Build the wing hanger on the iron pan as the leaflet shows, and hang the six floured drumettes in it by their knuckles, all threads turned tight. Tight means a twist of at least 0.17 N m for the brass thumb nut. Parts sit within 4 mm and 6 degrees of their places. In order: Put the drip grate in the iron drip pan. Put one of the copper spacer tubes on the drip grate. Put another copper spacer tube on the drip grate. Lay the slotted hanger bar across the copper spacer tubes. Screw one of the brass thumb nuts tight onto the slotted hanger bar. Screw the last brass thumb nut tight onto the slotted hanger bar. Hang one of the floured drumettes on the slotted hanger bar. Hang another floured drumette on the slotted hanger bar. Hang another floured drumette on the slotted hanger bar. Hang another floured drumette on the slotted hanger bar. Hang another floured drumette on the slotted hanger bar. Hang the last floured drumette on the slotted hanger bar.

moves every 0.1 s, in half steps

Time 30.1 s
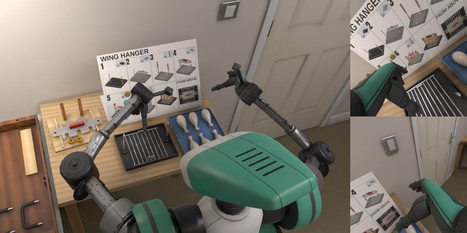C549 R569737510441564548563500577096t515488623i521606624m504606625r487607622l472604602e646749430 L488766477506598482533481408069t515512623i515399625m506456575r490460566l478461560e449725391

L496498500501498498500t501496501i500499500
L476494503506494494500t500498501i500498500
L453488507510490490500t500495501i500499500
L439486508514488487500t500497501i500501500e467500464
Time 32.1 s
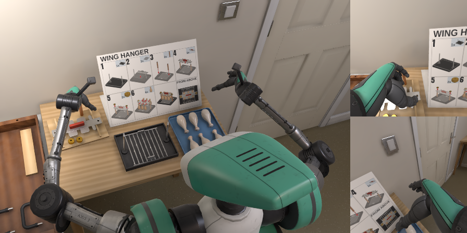C549 R569738510441564548563500577096t515488623i521606624m504606625r487607622l472604602e646749429 L436755487542585533563499423038t515489624i515417625m506456575r489460566l478460560e433730368

L442488507514488487500t500496500i500505500
L442488507515486485500i500505500
L442490507517486486500t500497500i500505500
L441490509516486488500t500496500i500505500
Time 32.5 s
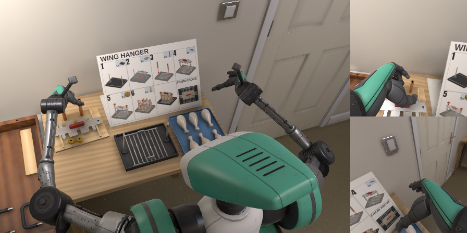C549 R569737510441564548563500577096t515488623i521606624m504606625r487607622l472604602e646749429 L424753489546576545570500428031t515486624i515423625m506456574r490460566l479461560e433731366

L442492507514488487500t500494500i500505500
L442498507514488487500t500496500i500505500
L446508507514488487500t500496500i500505500
L460522506509490491500t500496500
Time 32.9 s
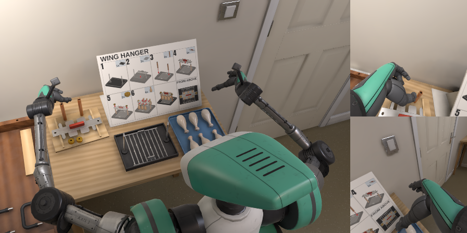C549 R569737510441564548563500577096t515488623i521606624m504606625r487607622l472604602e646749429 L413752491549567556576500435023t515480624i516429626m506457574r490460566l479461560e434733368

L478534504506494494500t500496500e502510501
L492528502t500498500i500503500
Lt500493499i500509498m500500498r500500498l500499499
Lt500499500i500502500m501500500r499500500l500499500
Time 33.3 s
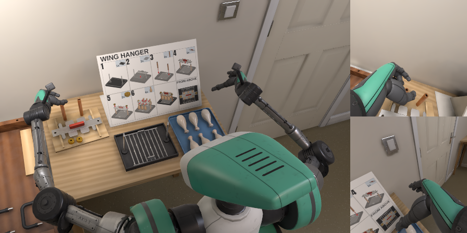C549 R569737510441564548563500577096t515488623i521606624m504606625r487607622l472604602e646749430 L409757491549564559577499437016t515476624i516433625m506457574r490460566l479461559e434735368

Li499498500m500500501
Lr500500501l500500501
hold
Li500499500
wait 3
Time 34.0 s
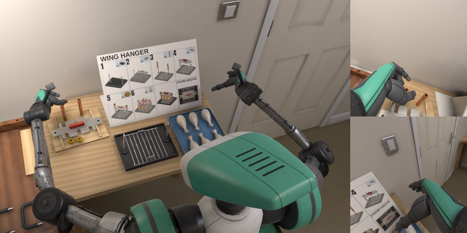C549 R569737510441564548563500577096t515488623i521606624m504606625r487607622l472604602e646749430 L410757491549565559577499437017t515476624i515431625m506456575r490460566l479461560e434735368

L496514495
L492530493
L492536493
L496532498
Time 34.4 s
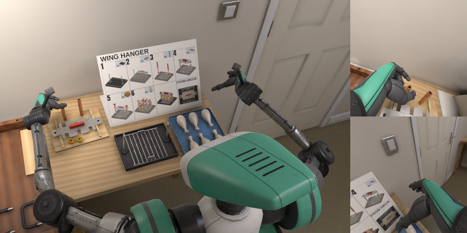C549 R569737510441564548563500577096t515488623i521606624m504606625r487607622l472604602e646749430 L408762490549565559577499437017t515476624i515431625m506456575r490460566l479461560e434737367

L500528500
L500528500
L500522500
L500516500
